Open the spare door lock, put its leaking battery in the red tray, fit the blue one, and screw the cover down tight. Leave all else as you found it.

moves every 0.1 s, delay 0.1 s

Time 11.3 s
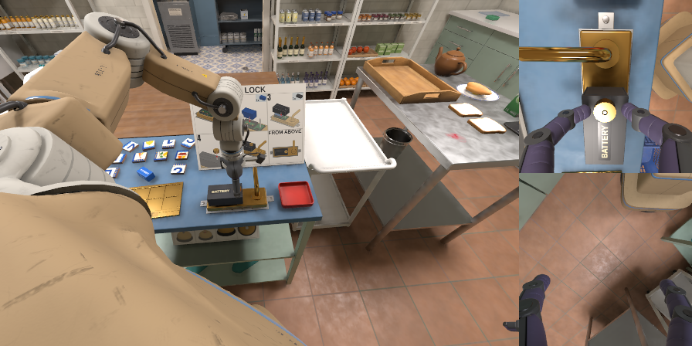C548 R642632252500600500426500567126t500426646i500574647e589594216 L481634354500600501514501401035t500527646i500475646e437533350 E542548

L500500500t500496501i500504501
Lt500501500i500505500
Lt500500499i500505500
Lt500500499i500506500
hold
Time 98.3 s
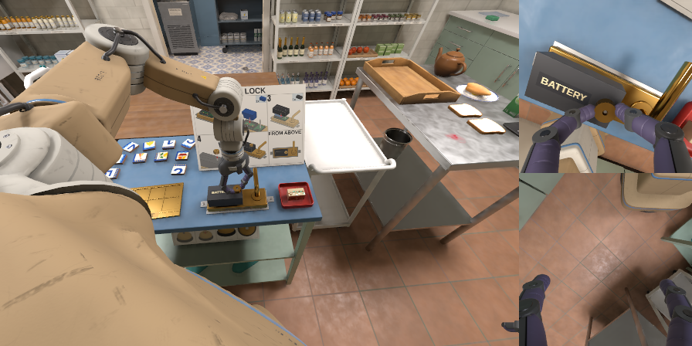C548 R642632252500600500426500567126t500426646i500574647e589595216 L481634354500600500589500546019t500518645i500482646e436537350 E542548

L500500499500555500500
L500500499500554500500
L499500499500556500500
L499500499500555500500
L500500499500554500500
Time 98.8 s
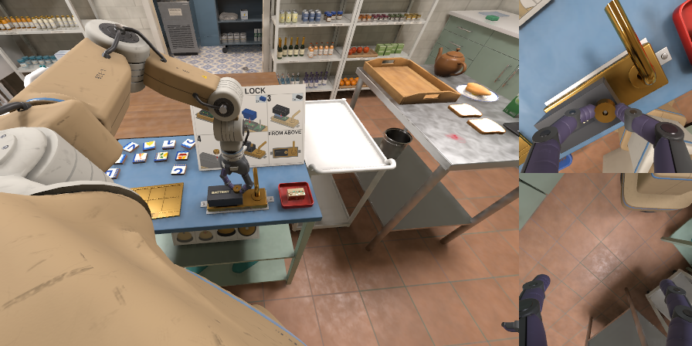C548 R642632252500600500426500567126t500426646i500574647e589594216 L481634354500600500586500449019t500518645i500482646e437536350 E542548

L500500499500554500500
L500500499500555500500
L500500499500542499500
L499500499500520499500
L499500499500506500500
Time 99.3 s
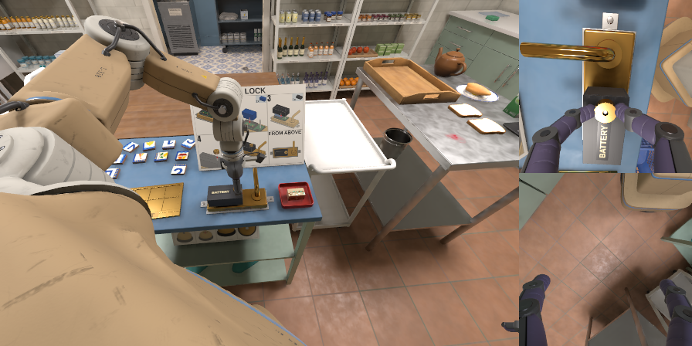C548 R642632252500600500426500567126t500426646i500574647e589594216 L481634354500600500516500401019t500518645i500482646e437534350 E542548

hold
hold
L500500499500498500500t500494498i500510497
L500500499500496500500t500501500i500501500
L500500499500491500500t500502500i500498500
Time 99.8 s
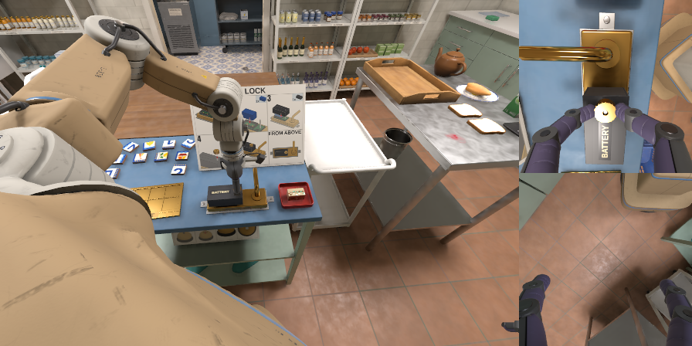C548 R642632252500600500426500567126t500426646i500574647e589594216 L481634354500600500516500401020t500518646i500482646e437534350 E542548

L499501499500484500500t500504500i500496500
L499501499500469500500t500504500i500496500
L500500499500455500500i500496500
L500500499500449500500i500497500e500502500
L499501499500447500500t500501500i500498500
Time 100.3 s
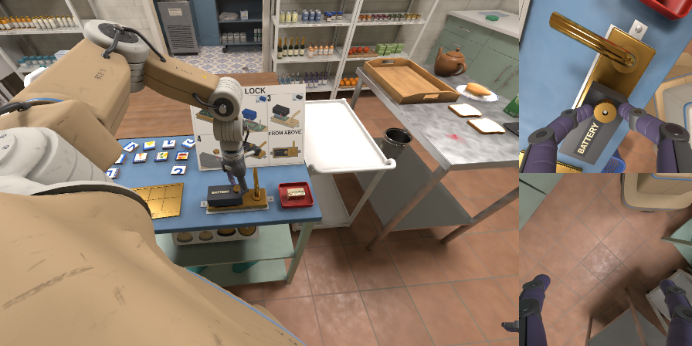C548 R642632252500600500426500567126t500426646i500574647e589594216 L481634354500600500564500423030t500524646i500477647e436536350 E542548

L499501499500447500500t500501500
L499501499500447500500
L500500499500446500500i500499500
L500500499500446500500e500501501
L500501499500446500500
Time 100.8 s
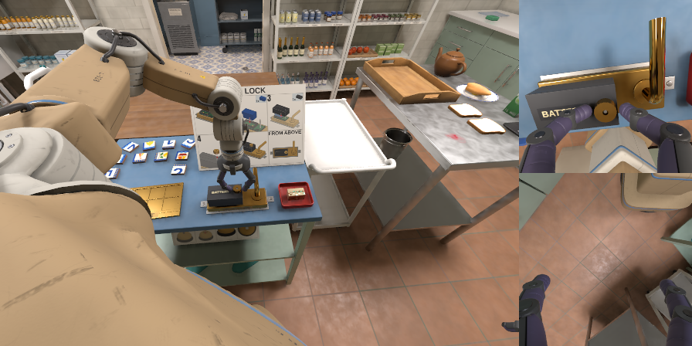C548 R642632252500600500426500567126t500426646i500574647e589594216 L481634354500600500599500511032t500525646i500476646e435538350 E542548

L500501499500447500500
L499501499500446500500
L499500499500446500500
L500500499500447500500
L500501499500448500500e500500500
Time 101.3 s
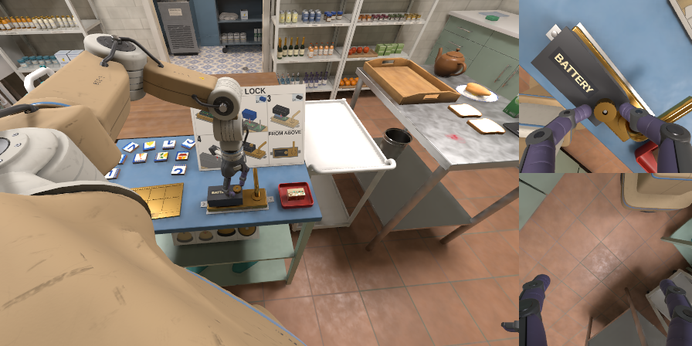C548 R642633252500600500426500567126t500426646i500574647e589595216 L481634354500600500546500589032t500525646i500476646e434540350 E542548

L500501499500447500500
L500500499500448500500
L499500499500446500500
L499500499500446500500
L499501498500447500500
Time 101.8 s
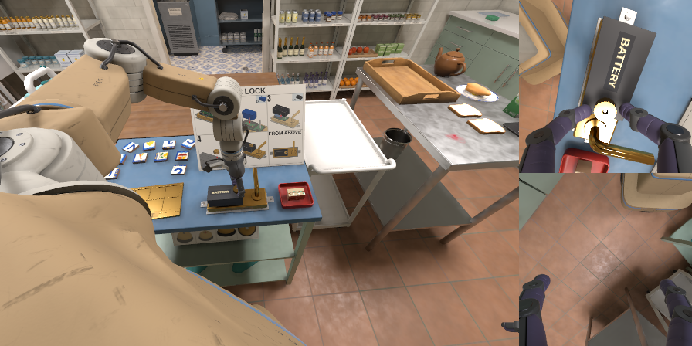C548 R642633252500600500426500567126t500426646i500574647e589595216 L481634354500600500452500587032t500525646i500476646e434541350 E542548

L500501499500447500500e500500500
L500501499500447500500
L500500499500447500500
L500500499500446500500
L499500499500447500500
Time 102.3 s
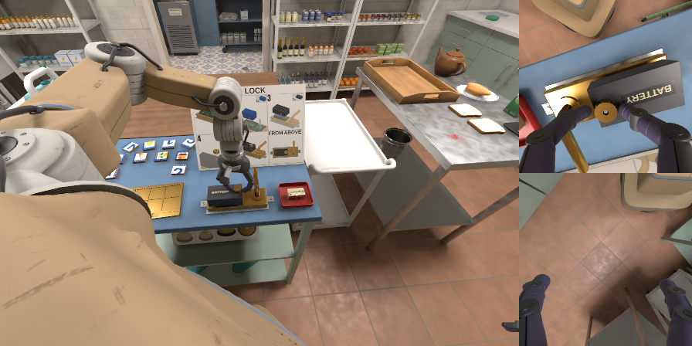C548 R642632252500600500426500567126t500426646i500574647e589594216 L481634354500600500400500509032t500525646i500476646e434543349 E542548

L499501499500447500500
L500501499500450500500
L500501499500469499500
hold
hold
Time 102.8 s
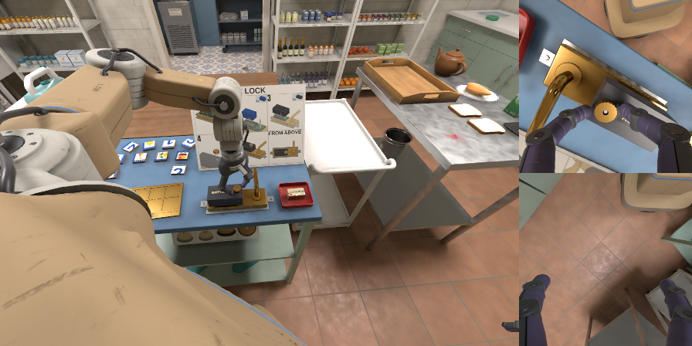C548 R642632252500600500426500567126t500426646i500574647e589594216 L481634354500600500423500437032t500525646i500476646e433545349 E542548

L500500499500500500500
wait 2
Lt500496500i500504500
hold
Lt500496500i500505500
Lt500496500i500505500
Lt500501500i500504500
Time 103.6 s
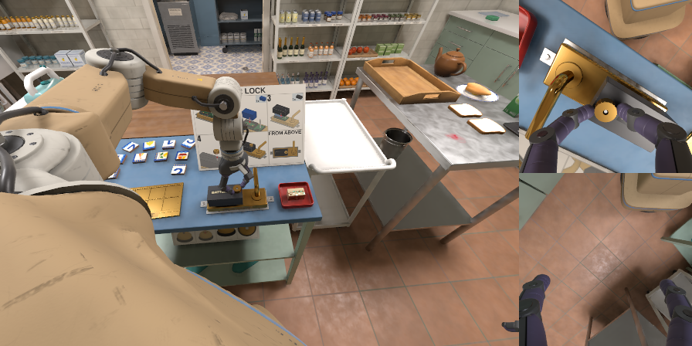C548 R642632252500600500426500567126t500426646i500574647e589594216 L481634354500600500423500437024t500521646i500480647e433545349 E542548

Lt500499500i500501500
Lt500494498i500508497
Lt500488496i500515494
L499501499500504500500t500486495i500519492e503496501
L499500499500522500500i500518493
L500500499500543500500i500519493
L500500499500553500500
L500500499500555500500
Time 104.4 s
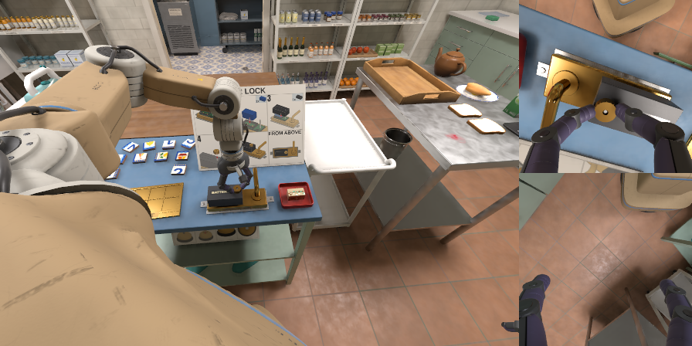C548 R642632252500600500426500567126t500426646i500574647e589594216 L481634354500600500407500464020t500519646i500482646e433544349 E542548

L500500499500556500500
L500500499501555500500e503495501
L500500499501556500500
L500500499500555500500
L499500499500555500500
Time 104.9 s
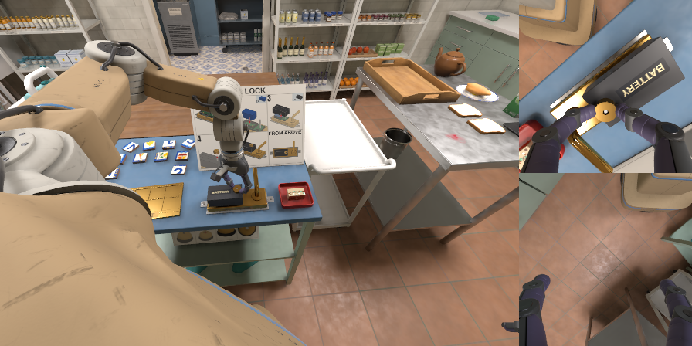C548 R642632252500600500426500567126t500426646i500574647e589594216 L481634354500600500420500559020t500519646i500482646e434542350 E542548

L499500499500554500500
L500500499500556500500e504494501
L500500499500555500500
L500500499501555500500
L500500499501555500500
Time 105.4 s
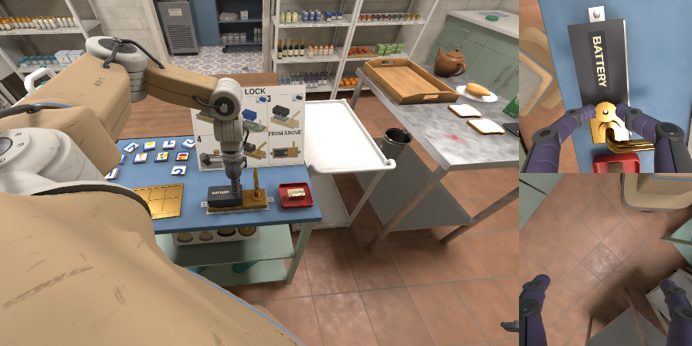C548 R642633252500600500426500567126t500426646i500574647e589595216 L481635354500600499508501600020t500519646i500482646e435541350 E542548

L500500499500555500500
L500500499500555500500e502493500
L500500499500554500500
L500500499500555500500
L500500499500555500500
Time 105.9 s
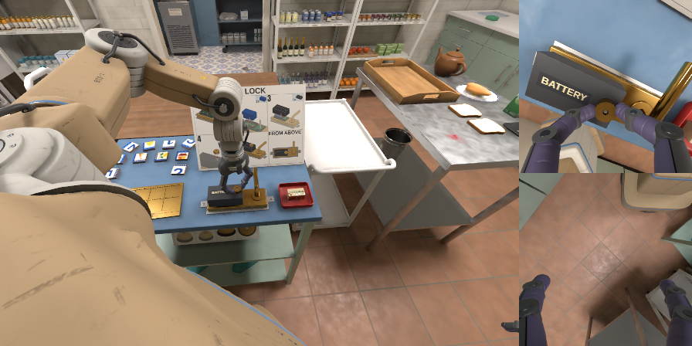C548 R642632252500600500426500567126t500426646i500574647e589594216 L481634354500600500593501537020t500519646i500482646e436538350 E542548

L500500499500555499500
L500500499500554499500
L500500499500555500500e502494501
L500500499501555500500
L500500498501554500500
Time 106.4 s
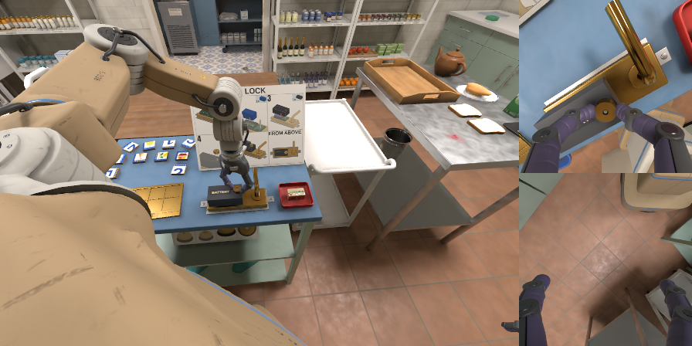C548 R642632252500600500426500567126t500426646i500574647e589594216 L481634354500600500580500440020t500518646i500482646e436536350 E542548

L500500499500555500500
L500500499500551500500e505494500
L500500499500531500500
L500500499500512500500
hold
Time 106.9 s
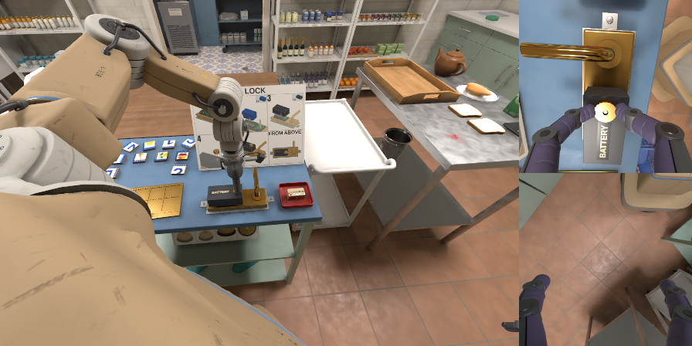C548 R642632252500600500426500567126t500426646i500574647e589594216 L481634354500600500516500401020t500518646i500482646e437534350 E542548

hold
L500500499500498500500t500491497i500514495
L500500499500496500500t500497499i500505499
L500500499500491500500t500501500i500499500
L499500499500484500500t500503500i500497500
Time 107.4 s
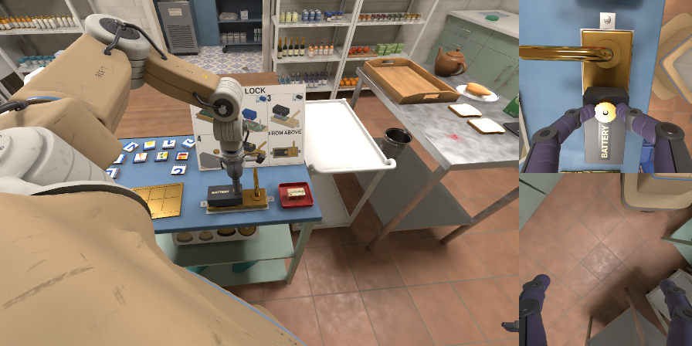C548 R642632252500600500426500567126t500426646i500574647e589594216 L481634354500600500517500401021t500519646i500482646e437534350 E542548

L499501499500469500500t500504500i500496500
L499501498500455500500
L500501499500448500500i500497500
L499501499500448500500t500501500
L499500499500446500500t500501500i500498500e498502500
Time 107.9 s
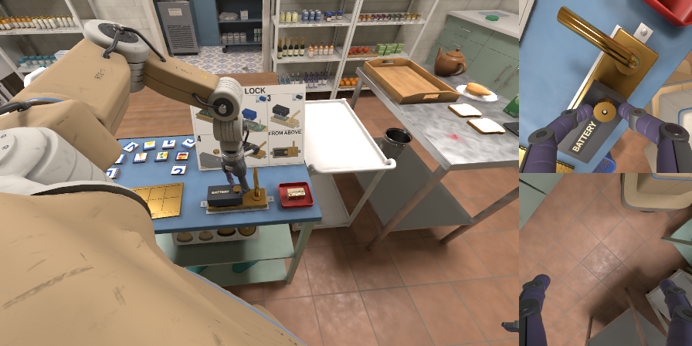C548 R642632252500600500426500567126t500426646i500574647e589594216 L481634354500600500578500437030t500524646i500477646e436537350 E542548

L499500499500447500500
L500501499500446500500
L500501499500446500500
L500500499500447500500
L499501499500447500500e500502501
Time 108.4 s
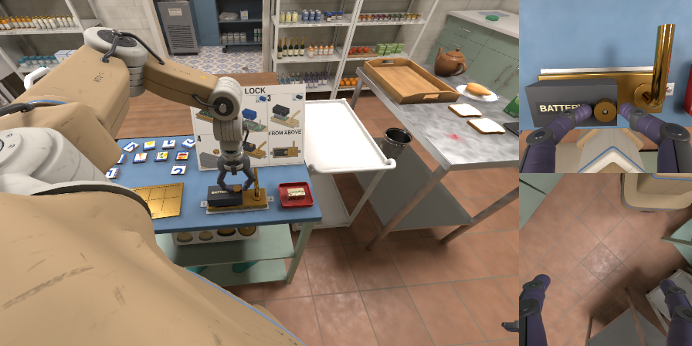C548 R642632252500600500426500567126t500426646i500574647e589594216 L481634354500600500595500531032t500524646i500476647e435539350 E542548

L499501499500448500500
L500500499500447500500
L500501499500447500500
L500501499500447500500
L499500499500446500500e502501501
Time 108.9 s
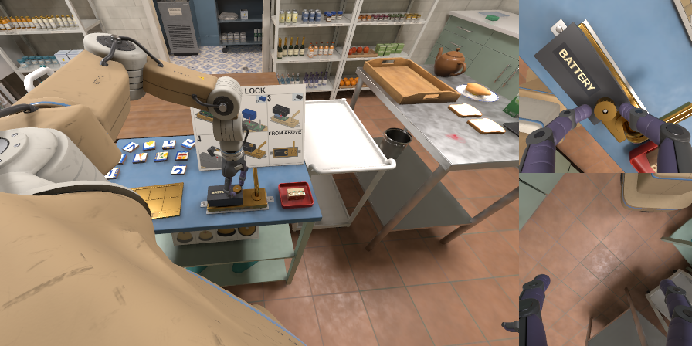C548 R642632252500600500426500567126t500426646i500574647e589594216 L481634354500600500538500593032t500525646i500476646e434540350 E542548

L500500499500448500500
L500500499500446500500
L499501499500447500500
L499501499500446500500
L500500499500446500500
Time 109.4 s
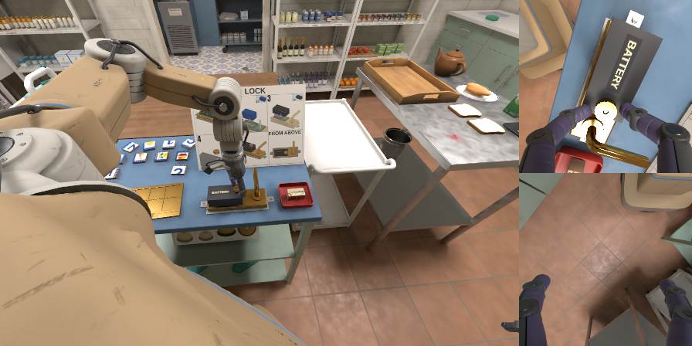C548 R642633252500600500426500567126t500426646i500574647e589595216 L481634354500600500444500583032t500525646i500476646e434542350 E542548

L500500499500446500500e500500500
L500501499500447500500
L500501499500448500500
L499500499500447500500
L499500499500447499500
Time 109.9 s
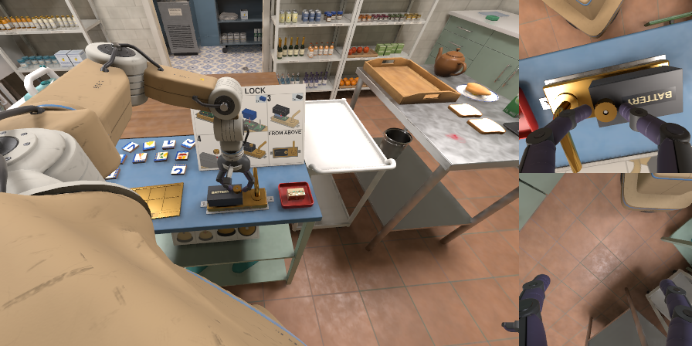C548 R642632252500600500426500567126t500426646i500574647e589594216 L481634354500600500400500498032t500525646i500476646e434543349 E542548

L500500499500450499500e500500500
L500501499500468500500
L500501499500489500500
hold
hold
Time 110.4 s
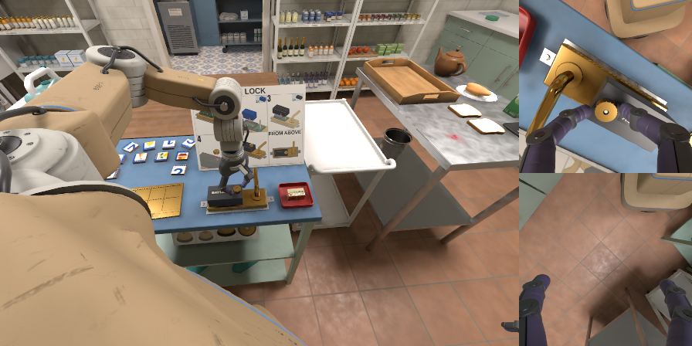C548 R642633252500600500426500567126t500426646i500574647e589595216 L481634354500600500423500436032t500525646i500476646e433544349 E542548

Lt500495500i500505500
hold
Lt500495500
Lt500495500i500505500
Lt500499500i500505500
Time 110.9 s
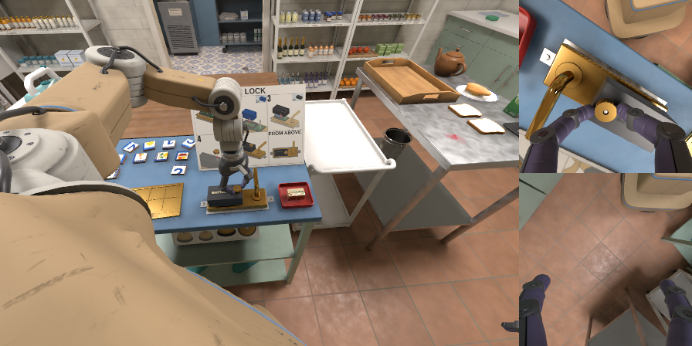C548 R642633252500600500426500567126t500426646i500574647e589595216 L481634354500600500423500437024t500520646i500480646e433544349 E542548

Li500502500
Lt500495498i500507498
Lt500489496i500513495
Lt500485494i500519492
hold
L499500499500512500500t500486495i500519492
L500500499500533500500
L500500499500549500500e503495501
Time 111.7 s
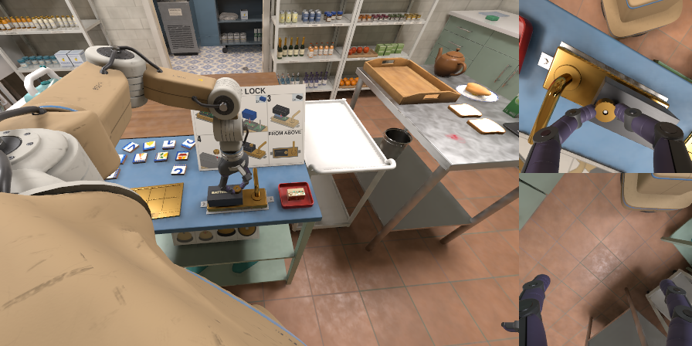C548 R642633252500600500426500567126t500426646i500574647e589595216 L481634354500600500415500448019t500518646i500483646e433544349 E542548

L500500499500554500500
L500500499500555500500
L500500499500554500500
L500500499501554500500
L500500499501555500500e503494501
